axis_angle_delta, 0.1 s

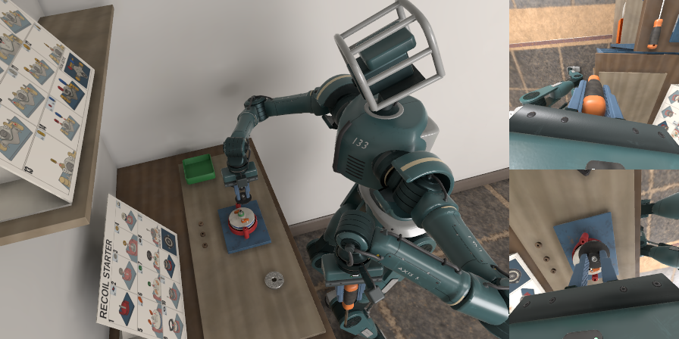R 434 -130 128, 1 1 -100, -100 0 -1, 21. L 296 390 283, -1 4 -100, 98 -20 -2, 29. Base. Camera 523 754 1030, -12 -74 -67, -97 24 -10

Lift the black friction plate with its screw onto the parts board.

right position: -2.2 -4.1 -1.8; rotation: -0.66 0.75 0.08 0.6; gripper: 1.3
left position: 0.0 0.0 0.0; gripper: 0.1
base: 0.0 0.0 0.0
